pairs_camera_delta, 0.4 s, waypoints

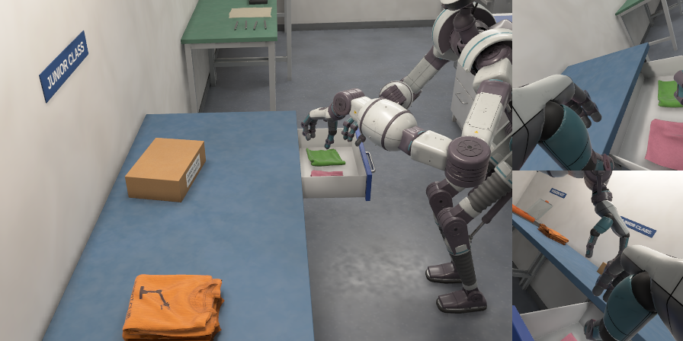R 385 -124 2216, -47 88 12, -68 -27 -69, 42, tips 21 27 153, 30 89 154, 6 89 154. L 234 -116 2087, -7 80 60, 67 48 -57, 59, tips 21 -18 154, 30 -98 155, 6 -98 155. Base. Camera 1892, -4 -86 -51

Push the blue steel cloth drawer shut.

R: position x=+74 y=+19 z=-7 rotation rx=-4.8 ry=+13.3 rz=+24.2 thumb thumb_x=+0 thumb_y=+0 thumb_z=+0 | L: position x=-4 y=+49 z=-106 rotation rx=+2.4 ry=-20.4 rz=-6.8 grip=-1 thumb thumb_x=+0 thumb_y=+0 thumb_z=+0 index index_x=+0 index_y=+0 index_z=+0 middle middle_x=+0 middle_y=+0 middle_z=+0 | base forward=+0 left=+0 turn_left=+0.0
